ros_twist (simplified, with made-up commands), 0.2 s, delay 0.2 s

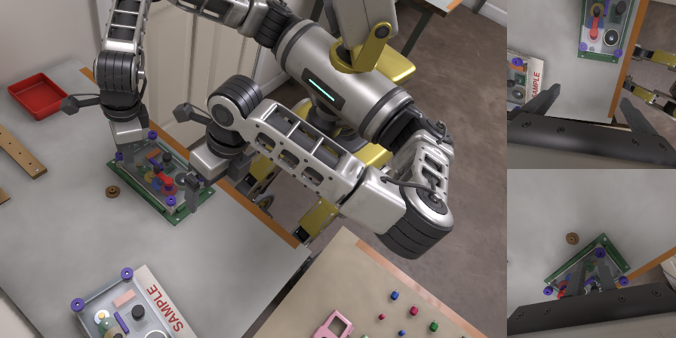R 483 -162 78, -1 0 -100, -30 -95 0, 24. L 419 43 149, 1 0 -100, -100 -8 -1, 110. Base. Camera 719 316 737, -51 -36 -78, -74 65 18

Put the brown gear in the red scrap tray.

right_twist: {linear: {x: 0.035, y: 0.011, z: -0.089}, angular: {x: 0.02, y: -0.01, z: 0.32}}
right_gripper: {position: 0.024}
left_twist: {linear: {x: -0.053, y: 0.083, z: 0.033}, angular: {x: 0.00, y: 0.00, z: 0.00}}
left_gripper: {position: 0.110}
cmd_vel: {linear: {x: 0.000, y: 0.000}, angular: {z: 0.00}}
